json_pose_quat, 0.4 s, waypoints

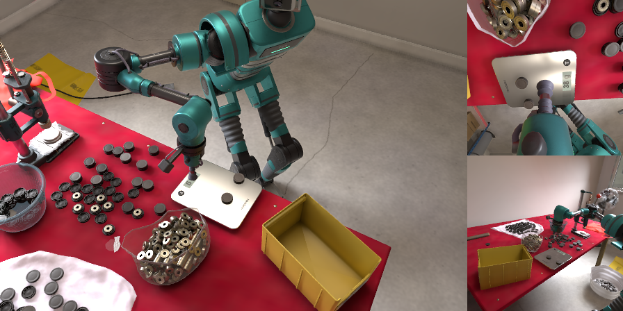R 368 -420 127, 10 -11 -99, -78 -63 0, 40. Camera 962 -620 935, -57 31 -76, 48 88 0
{"arm": {"position": [0.368, -0.420, 0.127], "rotation": [0.029, 0.900, -0.429, 0.067], "gripper": 0.040}}

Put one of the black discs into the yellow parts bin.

{"arm": {"position": [0.391, -0.358, 0.098], "rotation": [0.035, 0.973, -0.199, 0.108]}}
